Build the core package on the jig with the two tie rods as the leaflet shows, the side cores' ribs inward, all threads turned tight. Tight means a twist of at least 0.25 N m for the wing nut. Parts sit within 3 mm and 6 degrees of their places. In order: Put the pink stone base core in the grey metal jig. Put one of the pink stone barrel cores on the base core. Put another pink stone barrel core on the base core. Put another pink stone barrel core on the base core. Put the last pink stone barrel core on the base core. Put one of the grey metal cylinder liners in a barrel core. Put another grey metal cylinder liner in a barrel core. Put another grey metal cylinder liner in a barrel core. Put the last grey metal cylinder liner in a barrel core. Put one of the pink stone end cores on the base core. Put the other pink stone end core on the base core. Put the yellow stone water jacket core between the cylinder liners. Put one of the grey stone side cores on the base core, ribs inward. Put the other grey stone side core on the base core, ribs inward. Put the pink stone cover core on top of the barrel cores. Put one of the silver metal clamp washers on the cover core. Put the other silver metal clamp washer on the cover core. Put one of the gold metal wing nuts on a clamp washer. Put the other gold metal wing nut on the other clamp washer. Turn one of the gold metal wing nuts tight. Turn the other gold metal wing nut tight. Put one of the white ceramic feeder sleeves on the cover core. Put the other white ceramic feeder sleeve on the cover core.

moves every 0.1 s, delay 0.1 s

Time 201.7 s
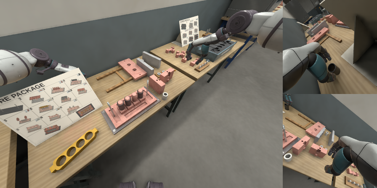C551 R584589395500600499441501580044t521526653i530590654m506590654e655520277 L375632387500600500408499460058t521481653i530403655m505402655e343546274 E500551

R459538528501496500500e471508541
R459537527501495500500e471512538
R461536526501496500500e469515538
R467533523501497500500e473514530
R475528518502497501500e478515524
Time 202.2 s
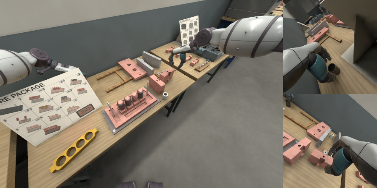C551 R563609408501600499435501576045t521525653i530590654m506590655e640525298 L375632387500600500408499460058t521481653i530403655m505402655e344546273 E500551

R486520510
R496514503501500500500
R501506500
hold
hold
